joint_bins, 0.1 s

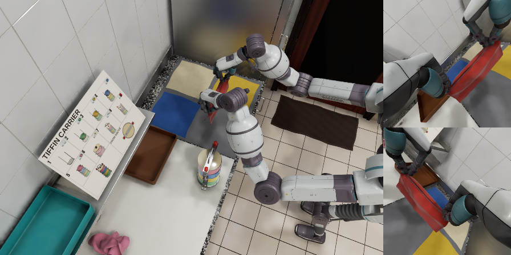R joints 86 14 -22 91 33 -99 7, 872 -101 307, 8 1 -100, 93 37 7, 0, tips 20 47 152, 29 59 154, 6 61 153. L joints 86 15 -24 92 31 -99 11, 870 95 304, 9 0 -100, -94 32 -8, 0, tips 19 -48 152, 26 -63 155, 6 -61 154. Torso joints 447. Base. Camera 622 889 1519, 20 -47 -86, -92 -39 0

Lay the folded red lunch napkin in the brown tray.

134 126 127 120 128 129 125 0 128 128 128 128 128 128 128 128 128 133 127 129 119 132 129 122 0 128 128 128 128 128 128 128 128 128 128 128 128 128
